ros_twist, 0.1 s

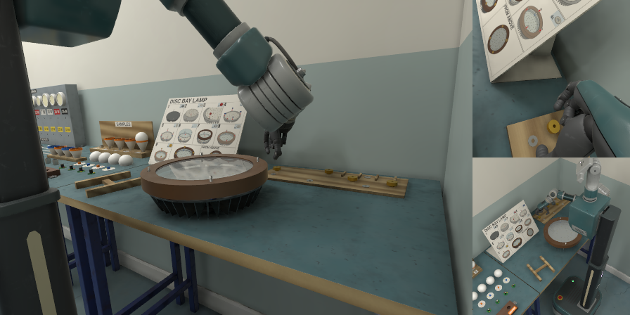R 535 -161 66, -8 7 -99, 70 71 -1, 36, tips 15 10 116, 15 78 111, 6 44 74, -10 41 66, -21 39 60. Base. Camera -248 -545 249, 82 54 -21, 54 -84 -5

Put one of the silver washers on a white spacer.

twist: {linear: {x: 0.001, y: 0.007, z: -0.075}, angular: {x: 0.00, y: 0.00, z: 0.00}}
gripper: {position: 0.024}
thumb: {thumb_x: 0.003, thumb_y: 0.040, thumb_z: -0.007}
index: {index_x: 0.003, index_y: -0.030, index_z: -0.004}
middle: {middle_x: 0.000, middle_y: 0.000, middle_z: 0.000}
ring: {ring_x: 0.000, ring_y: 0.000, ring_z: 0.000}
little: {little_x: 0.000, little_y: 0.000, little_z: 0.000}
cmd_vel: {linear: {x: 0.000, y: 0.000}, angular: {z: 0.00}}
